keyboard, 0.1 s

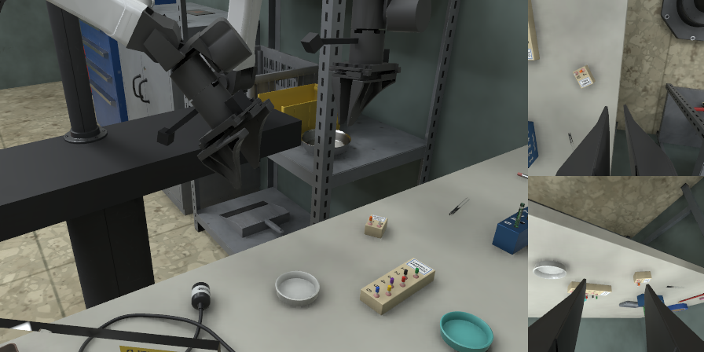R -33 352 695, 61 77 -18, 45 -15 88, 60. L 140 277 752, -1 99 -15, -68 10 73, 16. Camera 461, 0 46 89, 100 0 0

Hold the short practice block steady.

R> d22 f7 w2 k2 q1 l2 L> d7 f8 s13 i1 e3
